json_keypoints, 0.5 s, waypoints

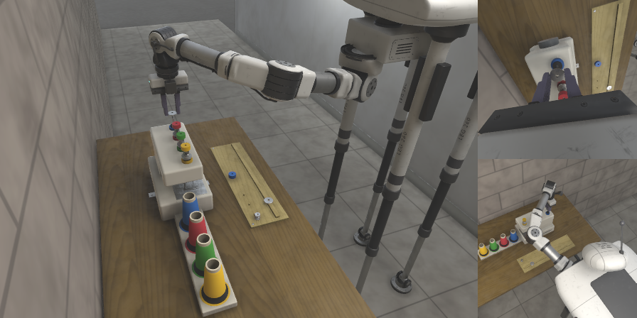R 814 -147 248, 0 0 -100, -100 0 0, 27. Base. Camera 949 869 775, -27 -77 -58, -94 33 0
{"arm": {"points": [813.2, -146.8, 367.9, 837.4, -147.2, 248.0, 790.2, -147.1, 247.7]}, "base": [0.0, 0.0, 0.000]}

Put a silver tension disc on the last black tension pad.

{"arm": {"points": [813.4, -146.6, 357.4, 824.1, -146.9, 237.4, 803.7, -146.9, 237.3]}, "base": [-0.1, 0.0, 0.000]}
